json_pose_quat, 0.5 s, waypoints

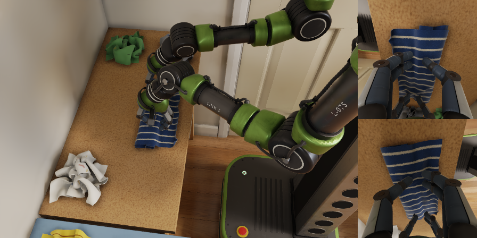R 487 -135 809, 0 0 -100, -100 0 0, 18, tips 0 -18 145, 12 17 147, -12 17 146. L 488 5 809, 0 1 -100, 100 0 0, 19, tips 0 19 146, 12 -17 147, -12 -17 147. Base. Camera 310 586 1697, 10 -56 -82, -99 -14 -3
{"right": {"position": [0.487, -0.135, 0.809], "rotation": [0.001, -0.707, 0.707, -0.001], "gripper": 0.018, "thumb": [0.000, -0.018, 0.145], "index": [0.012, 0.017, 0.147], "middle": [-0.012, 0.017, 0.146]}, "left": {"position": [0.488, 0.005, 0.809], "rotation": [0.002, -0.707, -0.707, -0.003], "gripper": 0.019, "thumb": [0.000, 0.019, 0.146], "index": [0.012, -0.017, 0.147], "middle": [-0.012, -0.017, 0.147]}, "base": [0.000, 0.000, 0.000]}

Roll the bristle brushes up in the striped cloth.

{"right": {"position": [0.484, -0.135, 0.803], "rotation": [0.000, -0.708, 0.707, -0.001], "gripper": 0.019, "thumb": [0.000, -0.018, 0.146], "middle": [-0.012, 0.016, 0.146]}, "left": {"position": [0.484, 0.005, 0.802], "rotation": [0.003, -0.707, -0.707, -0.002], "gripper": 0.018, "thumb": [0.000, 0.018, 0.145], "middle": [-0.012, -0.018, 0.147]}}
